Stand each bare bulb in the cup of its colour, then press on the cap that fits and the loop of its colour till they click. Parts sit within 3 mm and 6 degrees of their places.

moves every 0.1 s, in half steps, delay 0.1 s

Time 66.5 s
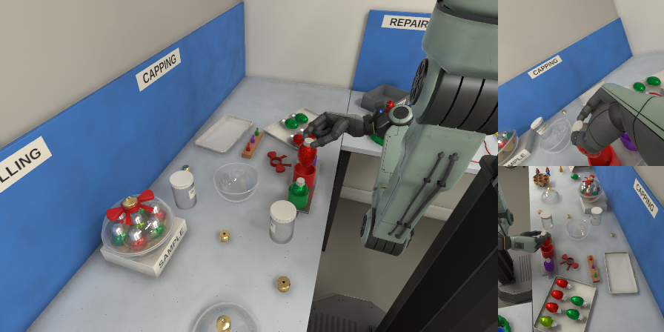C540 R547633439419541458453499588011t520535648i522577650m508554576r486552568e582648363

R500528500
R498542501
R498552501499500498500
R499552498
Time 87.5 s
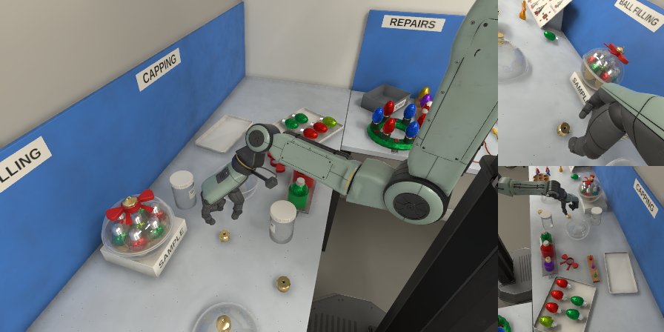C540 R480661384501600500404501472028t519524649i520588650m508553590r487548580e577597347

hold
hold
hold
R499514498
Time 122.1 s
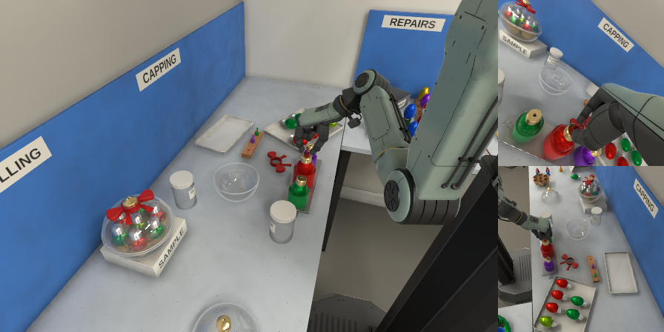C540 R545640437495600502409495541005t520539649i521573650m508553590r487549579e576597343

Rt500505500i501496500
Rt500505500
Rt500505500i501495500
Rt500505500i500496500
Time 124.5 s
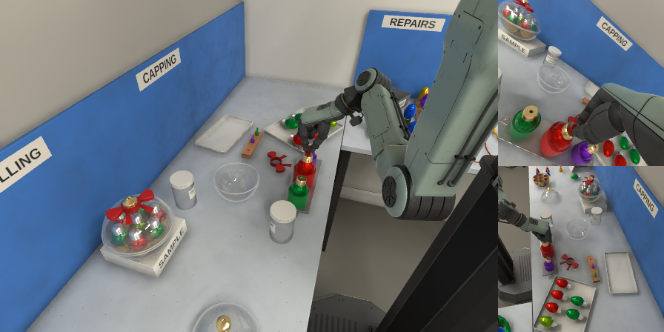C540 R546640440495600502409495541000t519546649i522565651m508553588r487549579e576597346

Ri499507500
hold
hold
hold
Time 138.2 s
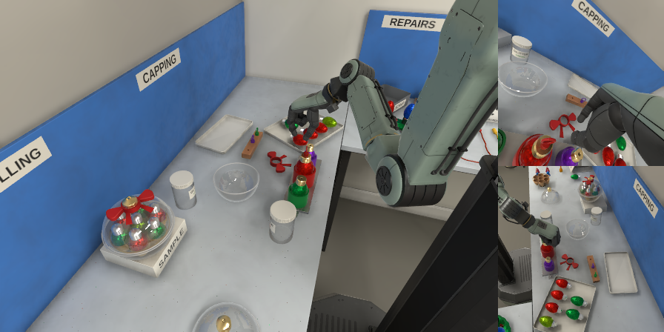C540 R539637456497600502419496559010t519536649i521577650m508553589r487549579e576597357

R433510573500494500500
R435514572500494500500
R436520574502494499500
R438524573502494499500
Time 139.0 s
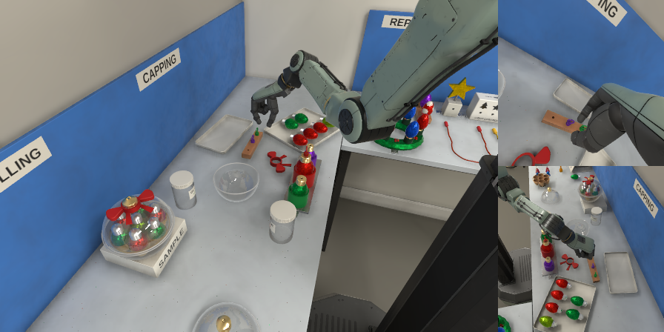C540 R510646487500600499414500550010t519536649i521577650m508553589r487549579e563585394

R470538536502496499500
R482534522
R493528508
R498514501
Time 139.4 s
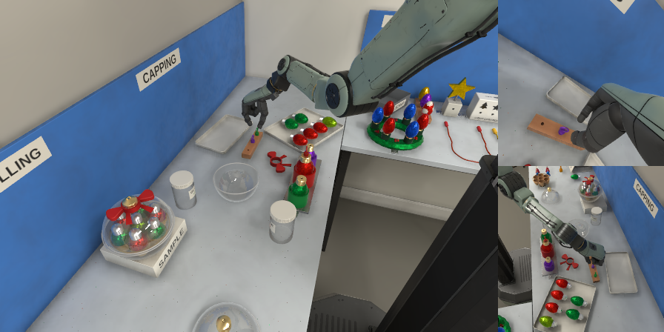C540 R503654495501600499412501547010t519536649i521577650m508553589r487549579e558577406

hold
R502500499
hold
hold
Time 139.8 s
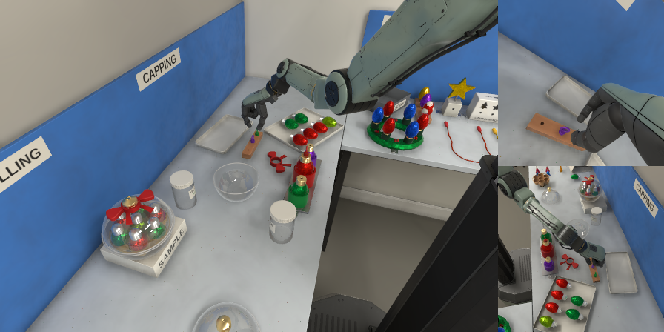C540 R503655496500600500412500548010t519536649i521577650m508553589r487549579e558576406

hold
R499512498
R497526495
R495536491
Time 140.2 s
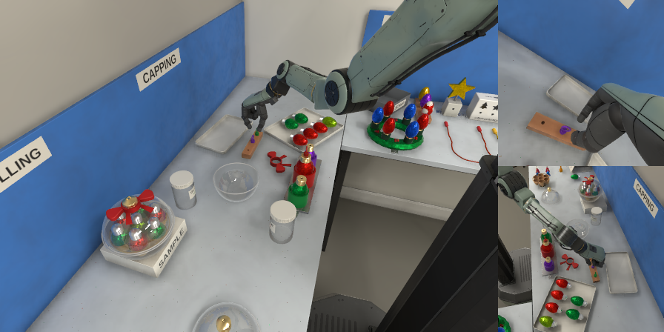C540 R503657495500600500412500548010t519536649i521577650m508553589r487549579e557576407

R493538488
R494534490
R495526491
R497512495
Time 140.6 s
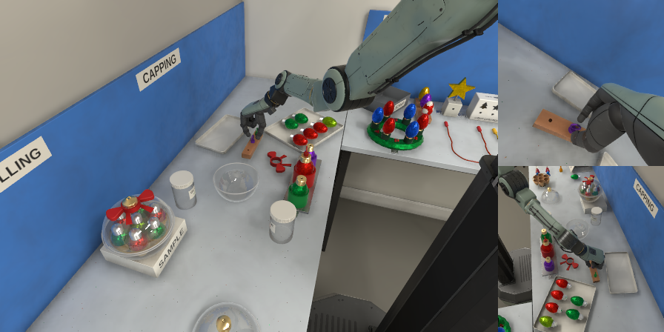C540 R502665493500600500412500548010t519536649i521577650m508553589r487549579e556575408

hold
hold
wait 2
Rt500505500i500498500
Rt500506500i500496500
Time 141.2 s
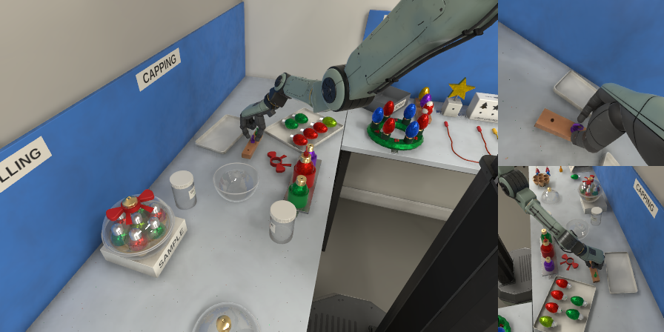C540 R501666493500600500412500548010t519536649i521577650m508553589r487549579e556575408

Rt500506500
Rt500505500i500496500
Rt500505500i500496500
Rt500505500i500496500
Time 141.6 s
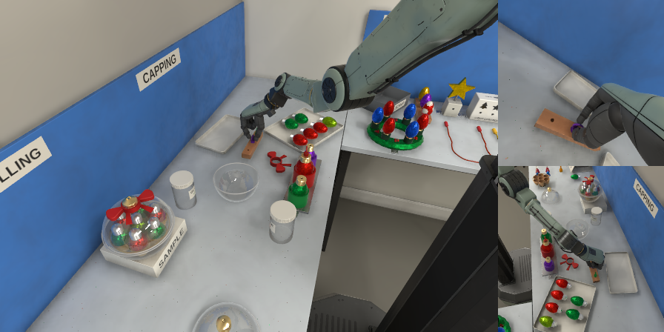C540 R502666493500600500412500548001t519543649i521572650m508553589r487549579e556575408

Rt500505500i500495500
Rt500505500i500495500
Rt500504500i500495500
Ri501495500
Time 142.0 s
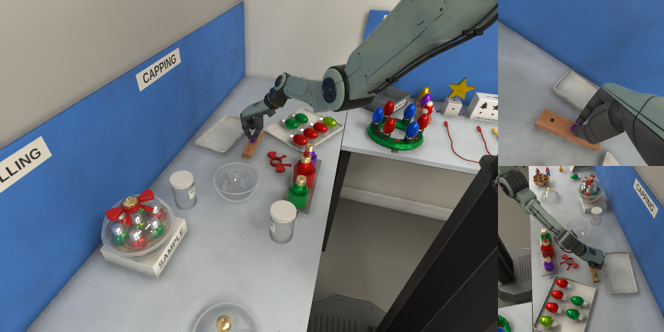C540 R502666493500600500412500548000t519548649i522567650m508553589r487549579e556575408

R500490500t500504499i500497499
R502472499t501508498i501493498m500500497r500500498
R505452497500498500500t501508497m500500496r500500496
R512436493t501508498i501493498
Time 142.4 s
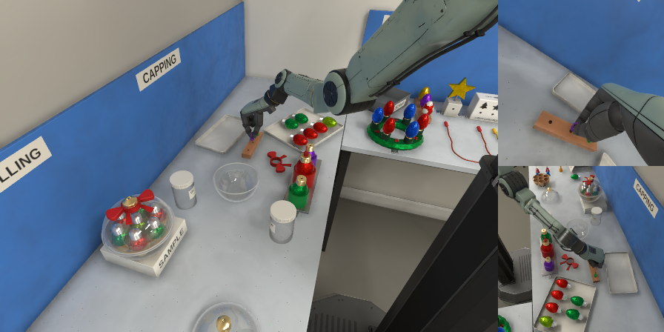C540 R502662493500600500412500547000t520551649i522565650m508553588r487549579e557576406

R521426488498498501500m500500496r500500496
R535428480m500500496r500500497
R548432475498496501500r500500497
R562440467m500500496r500501497
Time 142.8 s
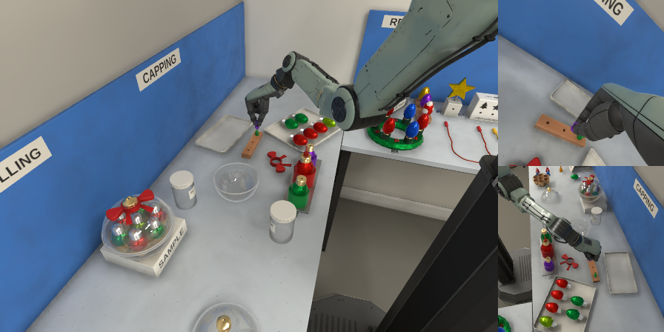C540 R508646490499600500411499546000t520551649i522564650m508553583r487549574e561582399

R576446459499496498500m500500496r500501497
R586458453
R591470450497496499500r500501498
R596482450m500501499
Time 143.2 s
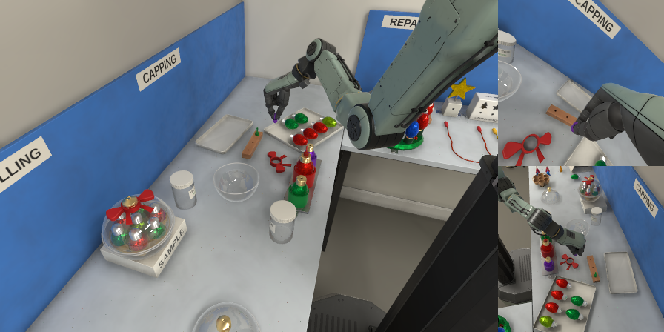C540 R525635480499600501410499544000t520551649i522564650m508553578r487550570e568588388

R597490449497496499500
R593502449497496499500
R589512454497496499500
R570520462
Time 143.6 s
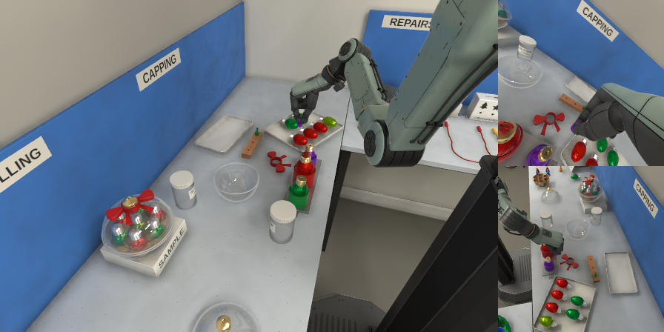C540 R546633469499600501409499541000t520551649i522564650m508554578r487551569e576593378

R544524477
R522520490
R507510496499498498500
hold
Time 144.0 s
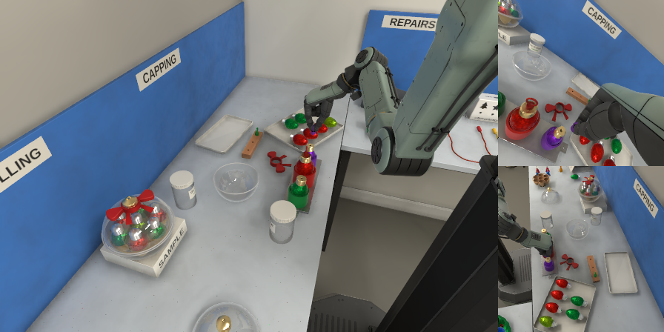C540 R554637465499600500409499541000t520551649i522564650m508554578r487551569e578594373

hold
hold
R498512492501500502500
R496526486503500505500
R495532484504500507500
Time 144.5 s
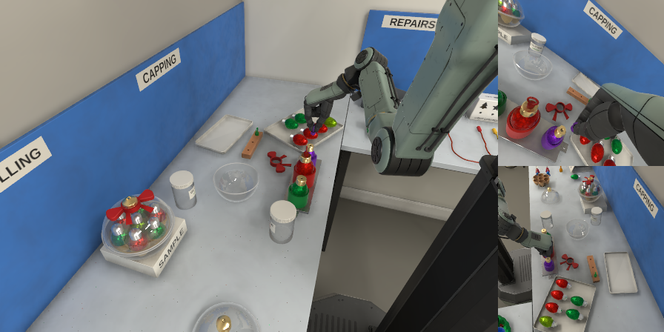C540 R554638464499600500408499540000t520551649i522564650m508554578r487551569e578594372

R496530486506500506500
R497524490
R498516497
R499514498
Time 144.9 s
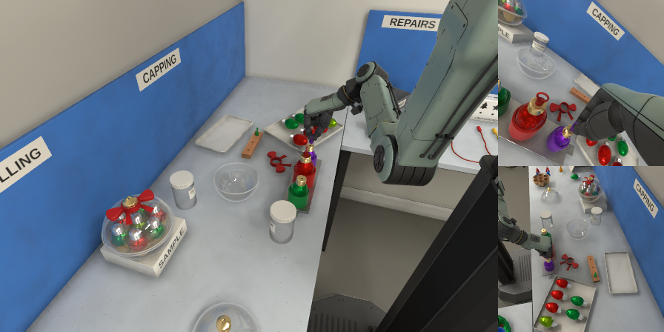C540 R553645461495600503409494540000t520551649i522564650m508554578r487551569e578595367

R499514498
R500508500
R500502500
hold
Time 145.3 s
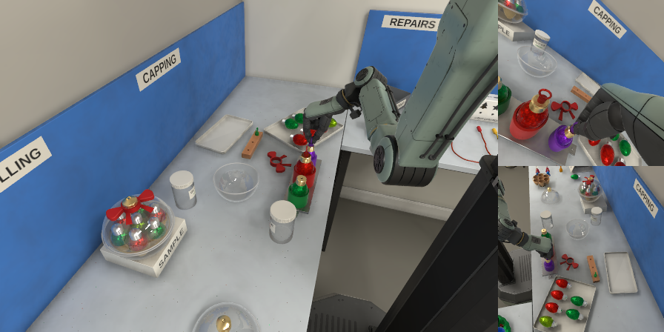C540 R553647461495600503408494540000t520552649i522564650m508554578r487551569e578595366

hold
R502506499t501507498
R503510498
R503516498
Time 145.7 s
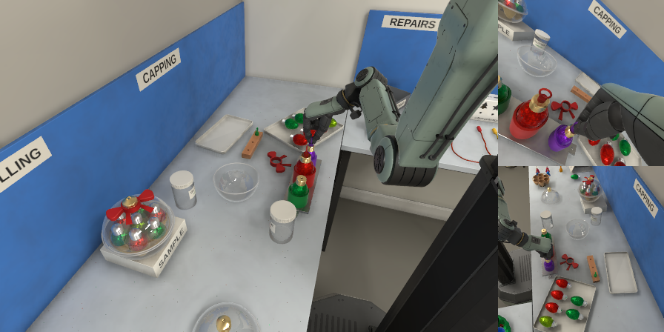C540 R553648461495600504408494540000t519552649i522564650m508554578r487551569e578595366

R502522499
R501526497t501505498
R500530496
R500530496497500499500
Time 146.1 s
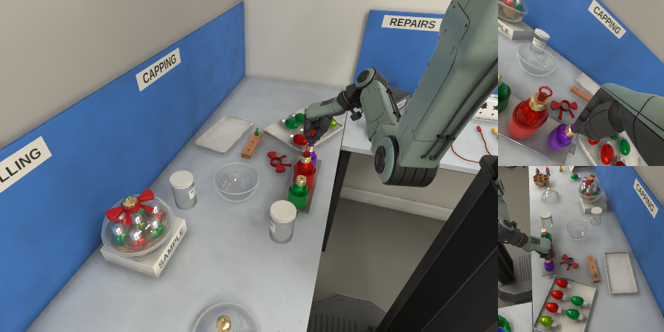C540 R554648461494600505409493540000t519554648i522565650m508554578r487551569e578595367

hold
hold
R500512496t501503499i501494498
R501498497i501495498m500499501r500500501
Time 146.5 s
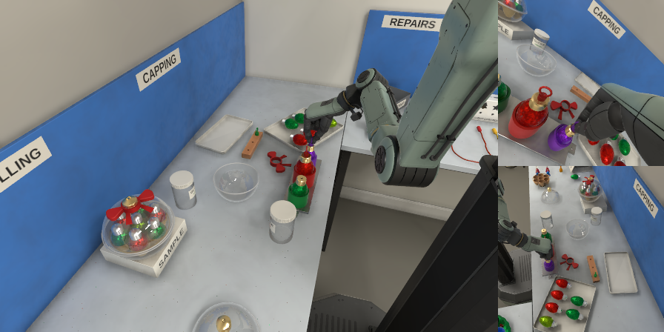C540 R554648461494600504409493540000t519554648i522565650m508554578r487551569e578595367

R506496506t501503499m500499502
R512498509t501503499i501497499m500499503r500499502
R510498506r500499502
R504500502t500502499i500497499
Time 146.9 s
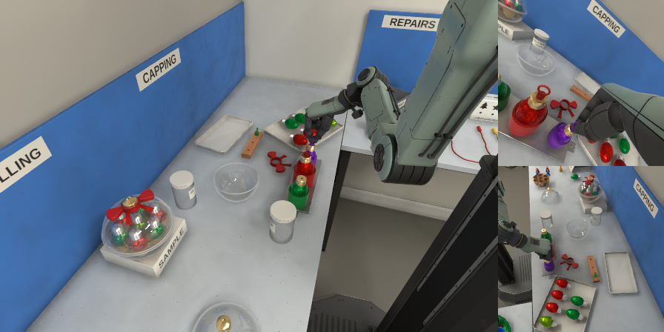C540 R555648462495600503409494540000t519553648i522565650m508553580r487550571e579595367

Rt500501500i500499500m500500499r500501499
Rt499500500i500500499
Rt500499500i500501500
hold
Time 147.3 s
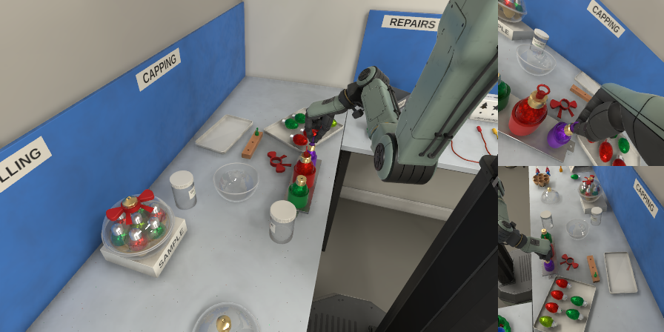C540 R555648462495600503409494540000t519552649i522565650m508553580r487551571e579595368

Rt500499500i500501500
Rt500497500i500503500
Rt500491500i499508500m500500503r500499503
Rt500490500i498510499r500498505
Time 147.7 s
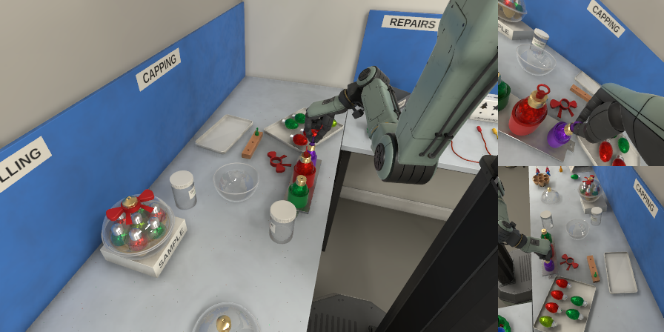C540 R555648463495600503409494540000t519550648i522567650m508553580r487551570e579595368

Ri498507500r500499506
Ri499501500m500500503r500499506
Rt500498500
Ri500497500m500500503r500499503
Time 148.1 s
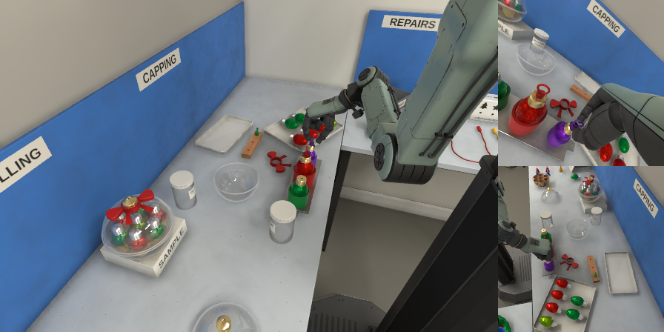C540 R555648463495600503409494540004t519541648i521575650m508553583r487549578e579595368

Rm500500503
hold
Rm500500503
Rm500500503
R501500502
R503502512
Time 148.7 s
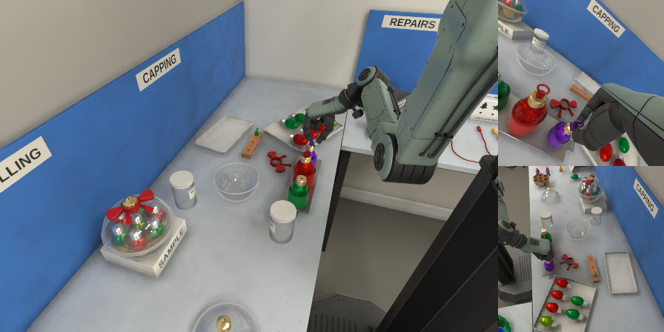C540 R555648463495600503409494540003t519540648i521572650m508552588r487548580e579595368

R502506524
R500516521
R500526507
R499528498
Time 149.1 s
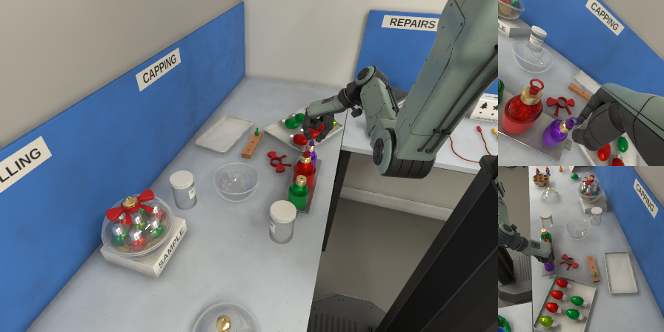C540 R556650466495600503409494540003t519540648i521572650m508552589r487548580e579594372

R497522495
R494512490
R494504490
hold
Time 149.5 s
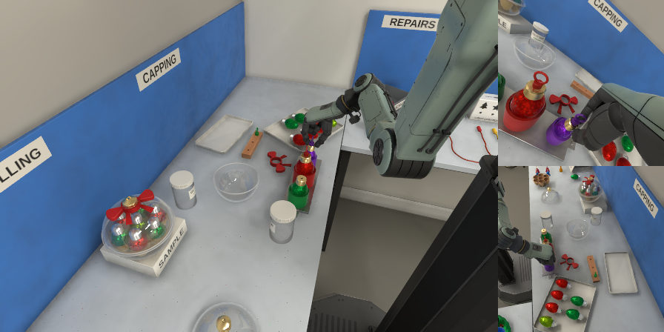C540 R555654465495600503409494540003t519540648i521572650m508552589r487548580e579594371

hold
hold
hold
R499500498
hold
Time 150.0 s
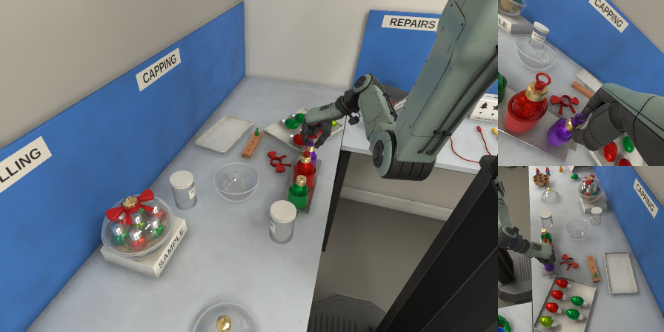C540 R554655465495600503409494540003t519540648i521572650m508552589r487548580e579595370

hold
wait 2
R499500498
R498500497
R498500497
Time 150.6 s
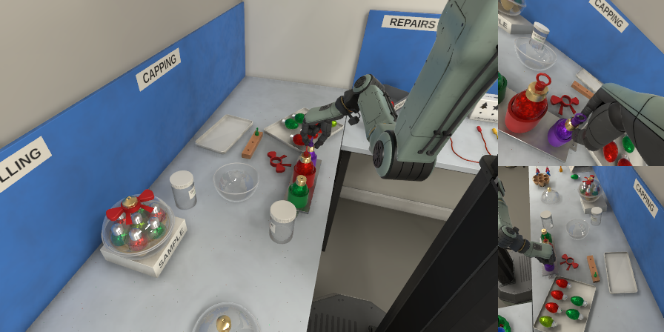C540 R554655464495600503409494540003t519540648i521572650m508552589r487548580e579595370

hold
hold
hold
hold
hold
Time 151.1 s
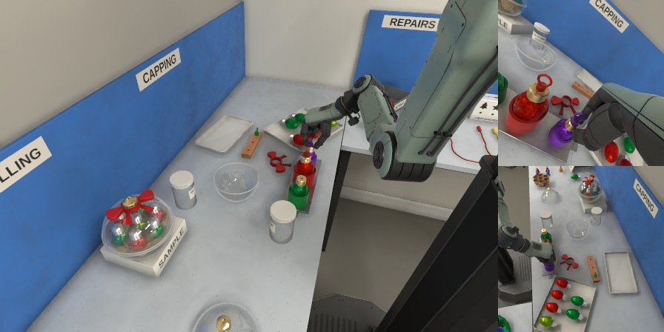C540 R554655464495600503409494540003t519540648i521572650m508552589r487548580e579595369

hold
R501500502
R505500509
R507498517
hold
R502500503
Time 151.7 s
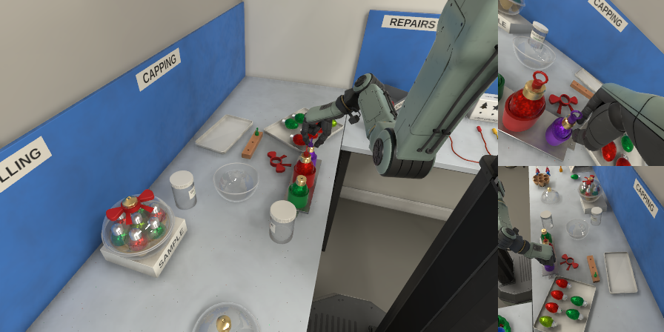C540 R555654466495600503409494540003t519540648i521572650m508552589r487548580e579594371

hold
hold
hold
hold
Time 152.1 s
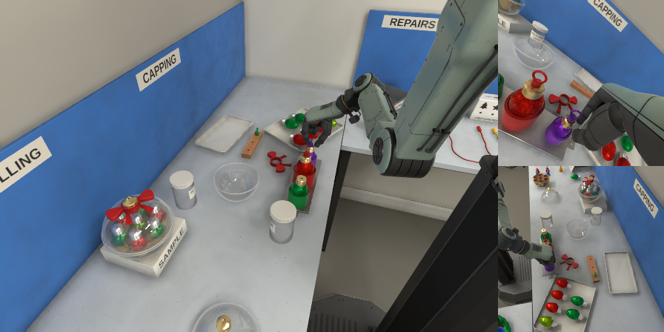C540 R555654466495600503409494540003t519540648i521572650m508552589r487548580e579594372

hold
hold
R500482500
R499466498
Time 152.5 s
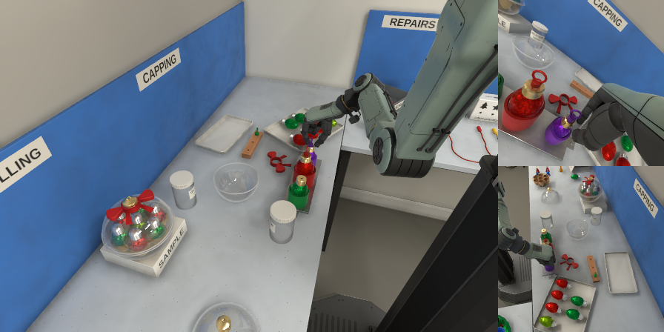C540 R555654466495600503409494540003t519540648i521572650m508552589r487548580e579594372

R496468489
R492478477
R489488472
R487496473
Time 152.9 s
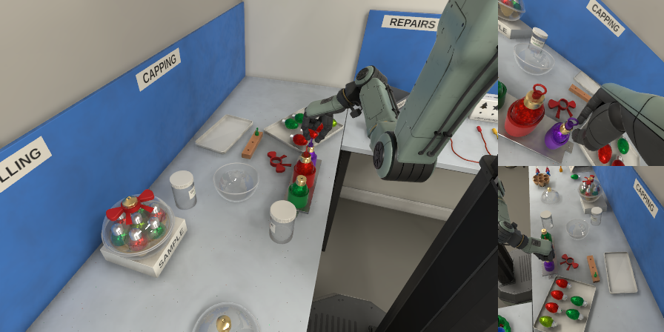C540 R554648463495600504409494540003t519540648i521572650m508552589r487548580e579595369

R491498484
R497500495
hold
Rt500501500i500499500
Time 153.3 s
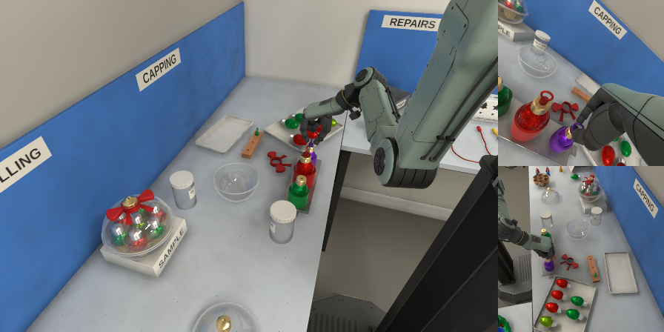C540 R553647460495600503409494540003t519540648i521572650m508552589r487548580e578596365

Rt500504500i500496500
hold
Rt500504500i500495500
Rt500504500i500495500
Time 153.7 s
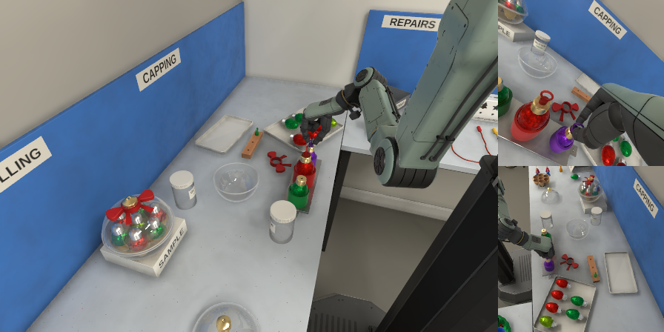C540 R553647460495600503409494540000t519543648i522569650m508552589r487548580e578595365

hold
Rt500504500i501495500
Rt500504500
Rt500502500
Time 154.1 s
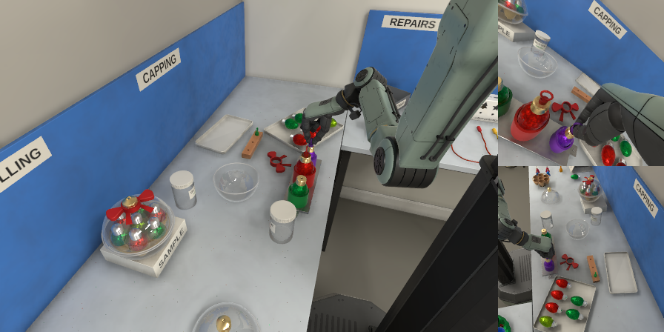C540 R553647460495600503409494540000t519547649i522565651m508552589r487548580e578595365

Rt500503499i500495499m500500499r500500499
Rt500503499m500500497r500501497
Rm500500496r500500497
Rt501505499i501496499m500500496r500500497
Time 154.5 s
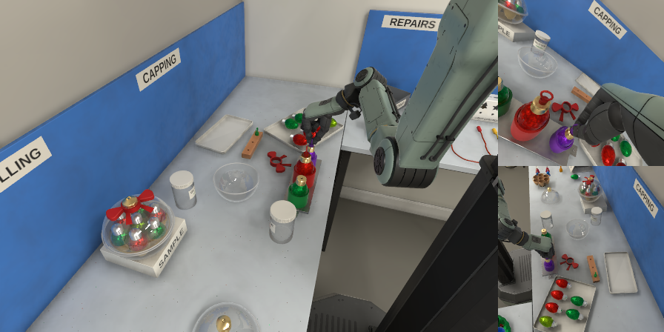C540 R553647460495600503409494540000t519547649i522562650m508552588r487549578e578595365

Rm500500497r500500497
Rr500501498
R500498500
R501498502
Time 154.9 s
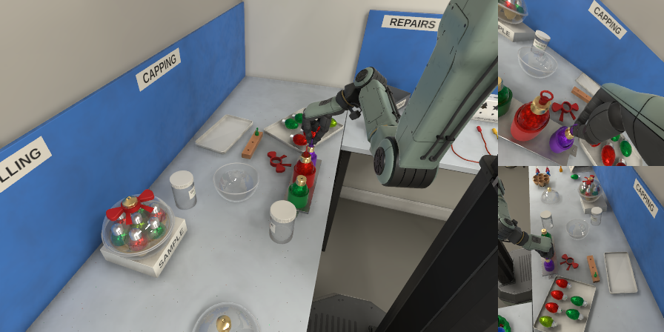C540 R553647460495600503409494540000t519547649i523562650m508553584r487549575e578595365

R508498509
R512500516
R509500511
R502502503t500504499i500498499m500500501r500500501
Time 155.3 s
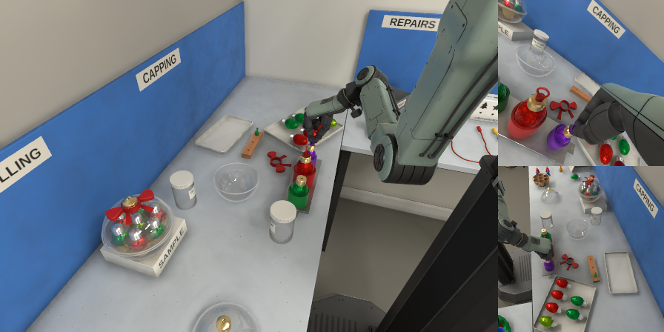C540 R554647463495600503409494540000t519547649i523562650m508552584r487549575e578595368

Rt500502500i499500500m500500503r500499503
R500500500t500499500i499502500m500500504r500499504
Rt500496499i498509501m500500504
Rt500493499i498511501r500500502
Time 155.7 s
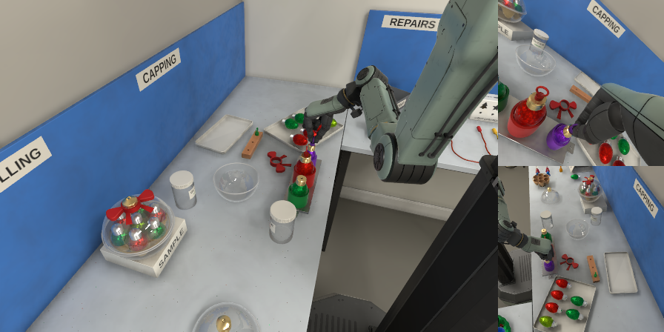C540 R554647463495600503409494540000t519546649i522562650m508552587r487548578e578595368

Rt500493499i499510500m500500502
Rt500496500r500500501
hold
hold
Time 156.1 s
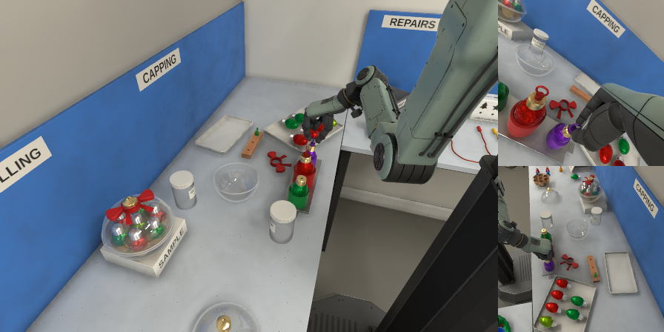C540 R554647463495600503409494540003t519539649i521571650m508552590r487548579e578595368

hold
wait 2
R509504511
R515512522
R509524516
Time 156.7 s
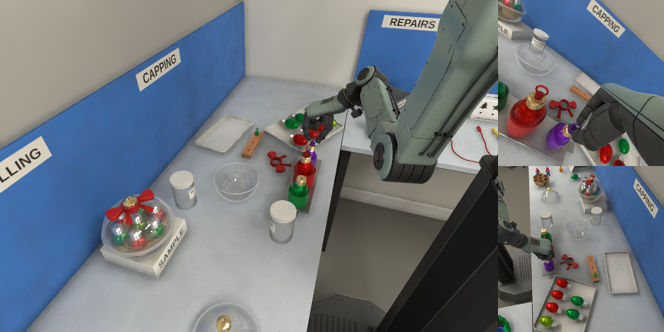C540 R555648464495600503409494540004t519539649i521572650m508552590r487548579e579595369

R502536503
R499528498500508500500
R500512496500518500500
R503502494502528499500
